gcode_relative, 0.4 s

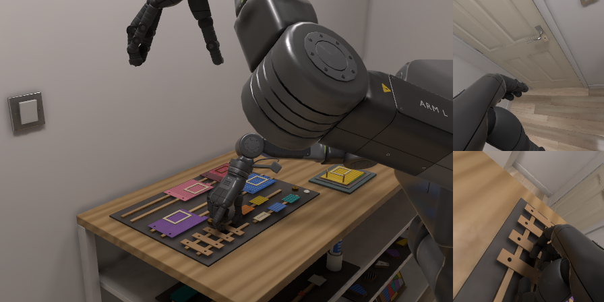R 425 -313 19, 0 0 -100, 58 82 0, 19, tips 17 23 106, 17 70 107, 6 44 74, -10 40 66, -22 39 60. L 468 81 530, 0 0 -100, -100 0 0, 96, tips 15 12 123, 21 -106 124, 4 -106 125, -13 -107 122, -28 -104 102. Base. Camera 331 787 646, 8 -93 -35, -100 -9 0

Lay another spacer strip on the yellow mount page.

T1 G91 G1 X-0.1 Y0.2 Z-5.9 A0.1 B0.1 C0.0 S18.6
